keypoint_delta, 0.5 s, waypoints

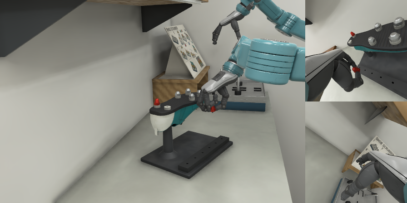R 335 117 1321, 0 100 0, -88 0 48, 96, tips 15 -12 123, 21 106 124, 4 106 125. L 180 301 876, 0 100 0, 95 0 31, 5, tips 18 -32 106, 18 -61 108, 6 -44 63. Base. Camera 470, -1 28 96, 100 5 0

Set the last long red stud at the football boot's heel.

R500500500 L424439478490501504509501494t500496498i501505497m500500500 B499500500
